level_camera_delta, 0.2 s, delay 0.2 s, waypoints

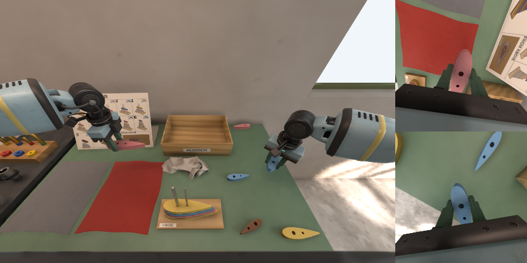R 311 467 309, 0 100 0, -77 0 64, 33. L -319 396 349, 0 100 1, 0 -1 100, 36. Base. Head 0 43. Camera 587, 0 68 73, 100 0 0

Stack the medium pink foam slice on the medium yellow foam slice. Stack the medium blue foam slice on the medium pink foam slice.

R480470470499535500499 L570450460500499499499 B500500500 E500499
